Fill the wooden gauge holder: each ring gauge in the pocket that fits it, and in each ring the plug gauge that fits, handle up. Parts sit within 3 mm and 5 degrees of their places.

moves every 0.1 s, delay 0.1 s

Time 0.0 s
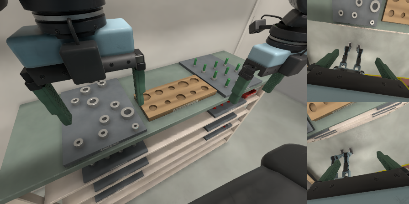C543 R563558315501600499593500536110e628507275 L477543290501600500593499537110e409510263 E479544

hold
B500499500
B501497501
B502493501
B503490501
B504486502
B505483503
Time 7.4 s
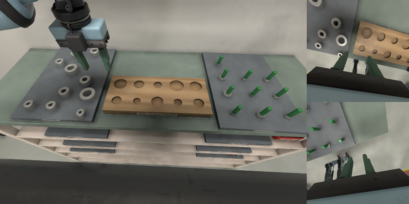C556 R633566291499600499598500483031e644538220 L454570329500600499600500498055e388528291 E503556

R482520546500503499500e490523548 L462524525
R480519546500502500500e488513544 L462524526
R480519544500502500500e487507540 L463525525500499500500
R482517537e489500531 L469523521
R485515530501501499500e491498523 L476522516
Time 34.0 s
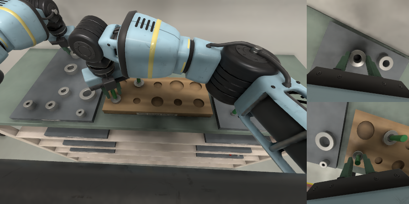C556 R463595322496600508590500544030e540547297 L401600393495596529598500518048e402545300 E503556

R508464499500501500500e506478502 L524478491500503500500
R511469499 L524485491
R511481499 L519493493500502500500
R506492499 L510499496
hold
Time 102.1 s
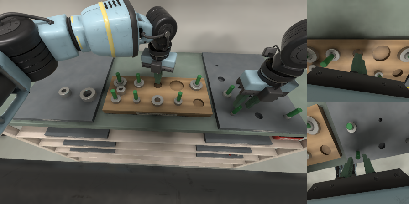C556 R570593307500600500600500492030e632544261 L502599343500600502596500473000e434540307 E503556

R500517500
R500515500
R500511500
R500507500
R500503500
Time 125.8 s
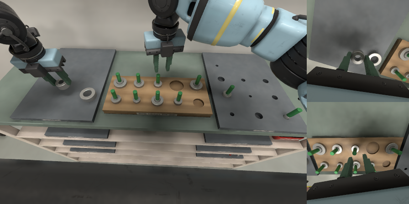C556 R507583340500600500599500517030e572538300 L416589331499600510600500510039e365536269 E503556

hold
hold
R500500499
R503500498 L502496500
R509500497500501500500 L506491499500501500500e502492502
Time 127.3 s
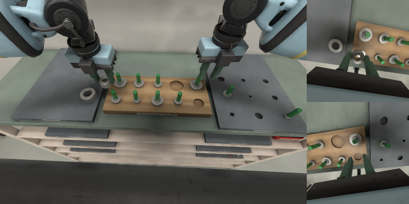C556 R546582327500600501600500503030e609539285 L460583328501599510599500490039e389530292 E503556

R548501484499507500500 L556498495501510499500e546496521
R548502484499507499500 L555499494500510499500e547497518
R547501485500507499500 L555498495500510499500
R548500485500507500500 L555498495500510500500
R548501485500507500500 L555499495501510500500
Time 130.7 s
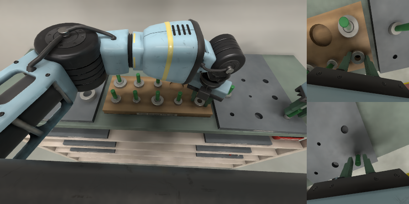C556 R617601304500600500596500472030e643544231 L541603321505599509586500449039e463541302 E503556

L500500499
hold
R500500500500500500470 L500500500500500500531
hold
hold
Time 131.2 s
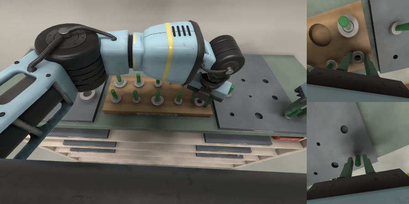C556 R617601304500600500596500472025e643544231 L541603320505599509586500449040e463541302 E503556

hold
hold
hold
R500499500 L500499500
R500492500 L500493500
R499484500 L499484500
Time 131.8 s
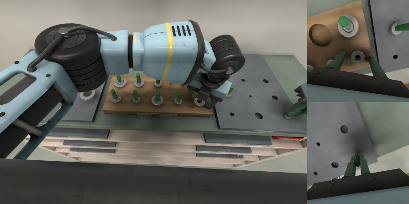C556 R617600304500600500596500472014e643544231 L541603320505599509586500449070e463541302 E503556

R493475501 L494472500
R486471502500499500500e499493509 L489465501500499500500
R482477504 L487470502
R483488503500499500500 L488482501499499500500e489486502
R490497502 L493492500
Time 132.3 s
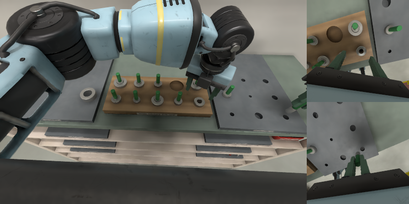C556 R611589305500600500596500473014e642542234 L536589321506599509586500450070e459534303 E503556

hold
hold
hold
R496499500500499500500 L494497501500499500500
R491499501 L486495502
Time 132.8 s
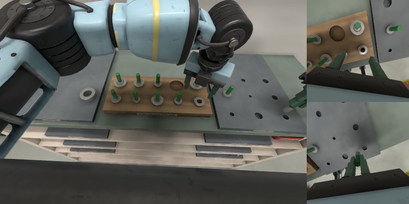C556 R610588305500600500596500473014e642542235 L535588321506599509587500450070e457532303 E503556

R482498503500498500500 L471495503500497500500
R474498505500497500500 L458498503499496501500
R466497506500496500500 L450500504499494501500
R461497507500495500500 L448501504498493500500
R460497507500495500500 L446501505498492500500
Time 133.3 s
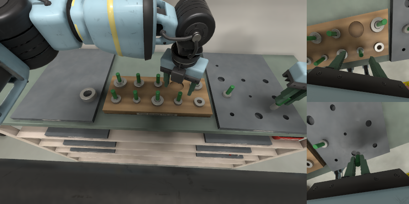C556 R597587307500600500598500478014e640542242 L515586322504600509590500457070e440530306 E503556

R460497507500494500500e488498529 L446501505498492501500
R459497508501493500500e486497530 L446501504498491501500
R459496508501493500500e484498531 L447501504498491501500
R460496507500493501500e482499530 L447501504498491501500e454498487
R460497507500493501500e480499530 L447501504497491501500
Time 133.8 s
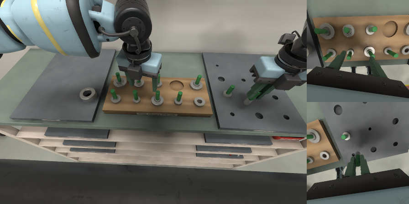C556 R575585311500600501600500490014e633541258 L486586324503600506596499472070e413531303 E503556

R460497507501494500500 L447500505498491501500
R460498507500494500500 L446503504498491501500
R460497507500494500500 L446501504498491501500
R462497507500495500500 L447501505498492501500
R467498506501496500500 L448501505498493501500
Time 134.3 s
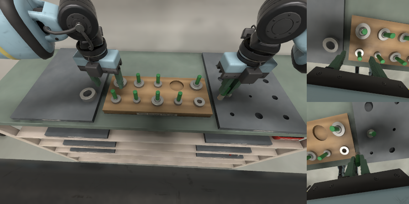C556 R554584315500600501600500502014e621541275 L457587327501600502599499488070e390532293 E503556

R472500505501497501500 L450503504498494501500e470503476
R478505504e485499512 L457507503499495501500e476502479
R485508503500499500500 L468512503
R493510501500499500500 L482516502500498500500
R498512500 L492519501
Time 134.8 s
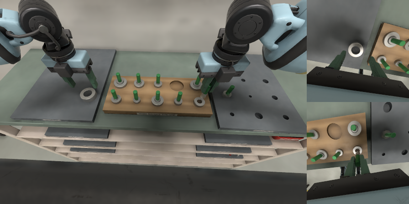C556 R542586318500600502600500506014e611541284 L435591329500600500600500497070e375535282 E503556

R500509500 L498514500
R500505500 L500509500
hold
hold
hold
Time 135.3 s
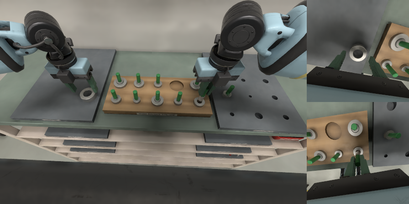C556 R541589318500600502600500506014e611543284 L434597329500600500600500498070e374538281 E503556

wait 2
R500500500499500499500 L500503500
R500500501498500499500 L500506500
R500502501 L500508500
R501503500 L500509500
R501506500 L501510500
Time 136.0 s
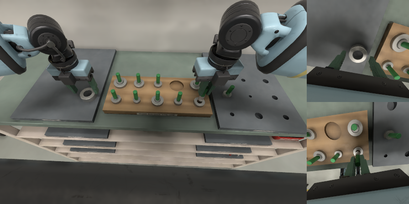C556 R541590318500600500600499506014e610543284 L434599329500600500600500498070e374538281 E503556

R500508500 L501509500
R500511500 L500507500
R500512500 L499505500
R500512500
R500511500 L500501500
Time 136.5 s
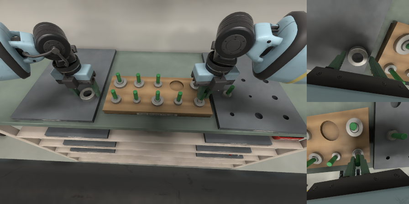C556 R541595318500600500600500506014e610546284 L434603329500600500600500498070e374540281 E503556

R500507500
hold
hold
R500500500500500500516 L500500500500500500460
L500500500500500500460
L500500500500500500460
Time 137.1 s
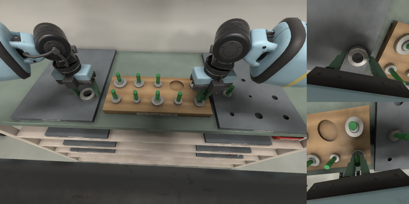C556 R541598318500600500600500506018e610548284 L434603329500600500600500498063e374540281 E503556

L500500500500500500490
R500499500 L500499500500500500490
R500492500 L500492500500500500490
R500483500 L502483500
R503471500 L509472501500501501500
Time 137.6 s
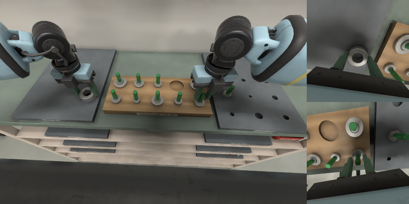C556 R541595318500600500600500506030e610547284 L434601329500600500600500498057e374540281 E503556

R506463501 L516465502e510482509
R508468502500501500500 L517471503500501500500
R508480502 L514483502
R504491501 L508493501
Re500495500
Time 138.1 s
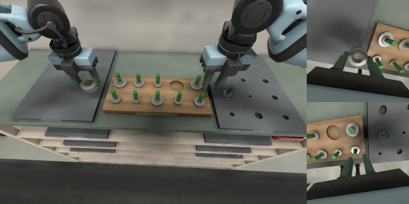C556 R545581319500600500600500505030e611540283 L441588330500600500600500496057e379534285 E503556

hold
hold
hold
hold
R503501501 L503494501500501500500
R507501502 L509489501
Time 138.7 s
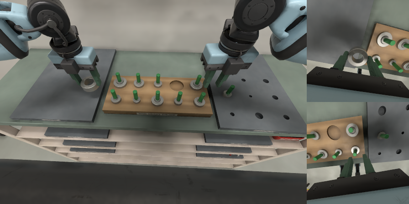C556 R544580319500600500600500505030e611539283 L442588330500600500600500496057e379533285 E503556

R512501503500501500500 L523487503500502500500
R518501505500502500500 L538489506500503500500
R524502507500503500500 L548493507500504500500e535493524
R529503508500504500500 L551497507501505500500e540494524
R531503509500505500500 L552498507501505500500e542495522
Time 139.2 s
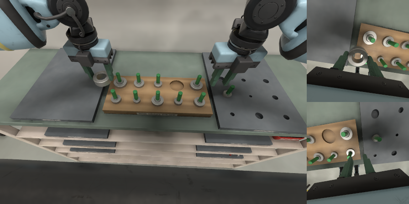C556 R552581321501600500600499503030e616540280 L456583332500600500600500492057e390531293 E503556

R531502509500505500500 L552498508501506500500e544498520
R529503508500505500500 L552498508500507500500e546497517
R526502508500504500500 L552497508500507499500
R522502506500503500500 L552498507501506499500
R519502505500503500500 L552499507501506500500
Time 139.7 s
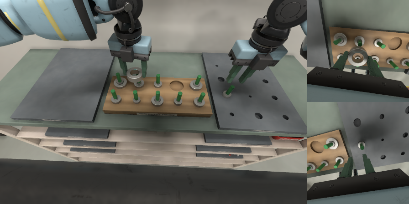C556 R568583326500600500600500494030e622541273 L484583337500600500598500480057e415530304 E503556

R516501505 L552498507501506500500
R514501504500501500500 L551501507501506500500
R510500503500501500500 L549509507501505500500
R508500502 L544517507500504499500
R505501502 L532523505
